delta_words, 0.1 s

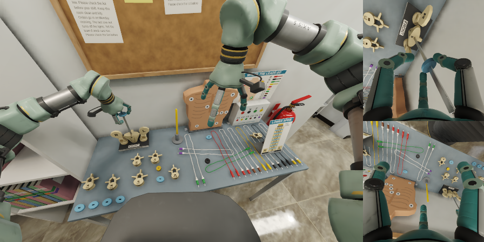R 126 250 326, 0 100 0, -100 0 -2, 142, tips 0 -82 147, 71 41 147, -71 41 147. L -317 424 481, -6 93 35, -94 -18 31, 49, tips 0 31 147, 27 -15 147, -30 -18 147. Base. Camera 1469, 0 69 72, 100 0 0

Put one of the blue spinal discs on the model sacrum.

R right 0t500500500 L left 1 down 74 near 1 tipaway 0 close 2t500499500i500500500m501501500 B500500500
